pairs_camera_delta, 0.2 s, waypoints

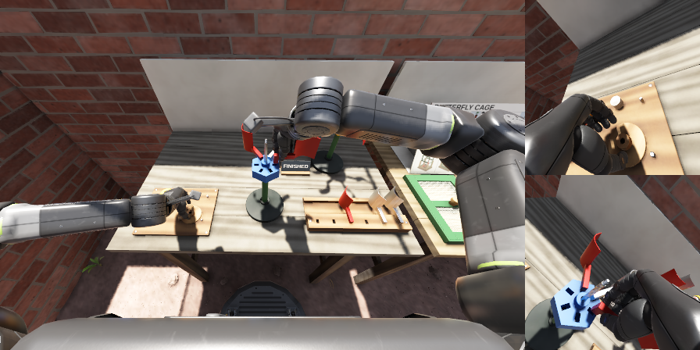R 53 -60 489, 0 63 78, -18 -77 62, 6, tips 18 35 124, 26 56 126, 4 55 125, -12 53 121, -27 52 109. L -270 122 628, 8 62 78, 33 72 -61, 46, tips 15 -16 124, 21 -77 125, 4 -77 126, -12 -78 122, -28 -80 109. Base. Head 0 50. Camera 615, 0 -64 -77

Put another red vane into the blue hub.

R: position x=-6 y=+3 z=+3 rotation rx=+0.3 ry=+0.6 rz=+0.3 grip=-6 thumb thumb_x=+1 thumb_y=+34 thumb_z=-16 index index_x=-7 index_y=-22 index_z=-10 middle middle_x=+1 middle_y=-8 middle_z=-4 ring ring_x=+0 ring_y=-4 ring_z=-2 little little_x=+0 little_y=-1 little_z=+0 | L: position x=+1 y=+0 z=+0 thumb thumb_x=+0 thumb_y=+0 thumb_z=+0 index index_x=+0 index_y=+0 index_z=+0 middle middle_x=-1 middle_y=+0 middle_z=-1 ring ring_x=+0 ring_y=+0 ring_z=+0 | base forward=+0 left=+0 turn_left=+0.0
